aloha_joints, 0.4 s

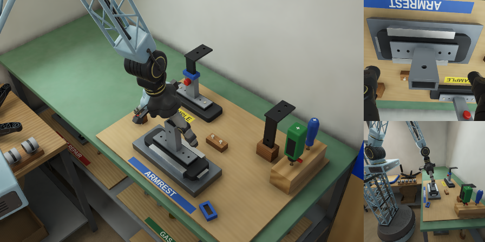R joints 13 34 12 127 -25 8 -78, 625 -17 998, 22 4 -98, -15 99 1, 152, tips 0 -90 177, 30 124 157, 0 88 179, -30 124 157. Torso joints 653. Camera 186 -782 1872, 38 61 -70, 81 -58 -6
[0.232, 0.588, 0.204, 2.218, -0.433, 0.141, -1.370, 1.00, 0.000, -0.090, 0.177, 0.030, 0.124, 0.157, 0.000, 0.088, 0.179, -0.030, 0.124, 0.157, 0.653]

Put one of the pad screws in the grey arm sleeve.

[0.205, 0.570, 0.183, 2.167, -0.336, 0.220, -1.239, 0.83, 0.000, -0.075, 0.176, 0.030, 0.124, 0.157, 0.000, 0.072, 0.178, -0.030, 0.124, 0.157, 0.653]
